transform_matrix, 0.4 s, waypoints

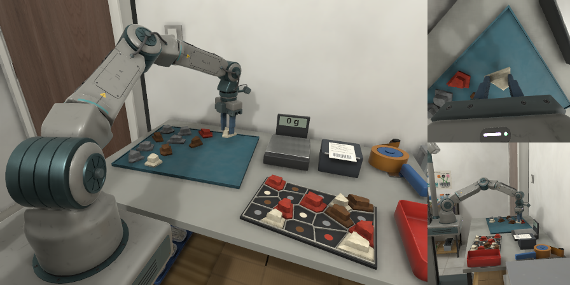R 703 -78 73, 0 1 -100, -54 -84 -1, 38. Base. Camera -179 -363 455, 84 33 -43, 36 -93 -1
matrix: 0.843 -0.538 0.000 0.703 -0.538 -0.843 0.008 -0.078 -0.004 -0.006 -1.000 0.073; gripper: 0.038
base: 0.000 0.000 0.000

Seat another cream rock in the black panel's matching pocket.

matrix: 0.999 0.033 -0.006 0.606 0.033 -0.999 -0.001 -0.150 -0.006 0.001 -1.000 0.093; gripper: 0.000
